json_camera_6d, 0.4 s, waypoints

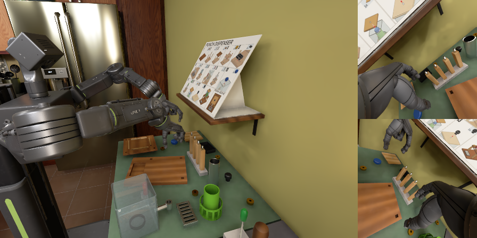R -23 97 713, 4 91 41, 77 -29 57, 57, tips 13 4 105, 20 71 106, 5 75 105, -8 34 56, -18 33 50. L -29 8 899, 9 94 33, -96 17 -23, 57, tips 13 -4 105, 20 -71 106, 5 -75 105, -9 -33 56, -18 -32 50. Base. Camera 549, -2 -93 -36
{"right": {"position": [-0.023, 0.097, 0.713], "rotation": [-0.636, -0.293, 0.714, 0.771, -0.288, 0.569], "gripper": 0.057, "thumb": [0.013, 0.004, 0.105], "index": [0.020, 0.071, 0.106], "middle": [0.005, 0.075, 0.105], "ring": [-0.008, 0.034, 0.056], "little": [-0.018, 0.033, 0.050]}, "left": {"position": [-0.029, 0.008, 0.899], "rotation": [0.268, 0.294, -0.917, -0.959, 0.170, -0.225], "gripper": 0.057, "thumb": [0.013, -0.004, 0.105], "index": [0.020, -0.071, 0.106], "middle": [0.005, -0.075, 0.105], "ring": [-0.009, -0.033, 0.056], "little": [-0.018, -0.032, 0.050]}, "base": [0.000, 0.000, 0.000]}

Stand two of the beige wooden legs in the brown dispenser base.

{"right": {"position": [0.064, 0.110, 0.767], "rotation": [-0.426, -0.415, 0.804, 0.896, -0.314, 0.313], "gripper": 0.038, "thumb": [0.013, 0.021, 0.103], "index": [0.020, 0.061, 0.105], "middle": [0.005, 0.064, 0.104], "ring": [-0.008, 0.034, 0.055], "little": [-0.018, 0.033, 0.049]}, "left": {"position": [0.054, 0.055, 0.926], "rotation": [0.223, 0.211, -0.952, -0.945, 0.286, -0.158], "gripper": 0.038, "thumb": [0.013, -0.021, 0.103], "index": [0.020, -0.061, 0.105], "middle": [0.005, -0.064, 0.104], "ring": [-0.009, -0.033, 0.056], "little": [-0.018, -0.032, 0.050]}, "base": [0.000, 0.000, 0.000]}
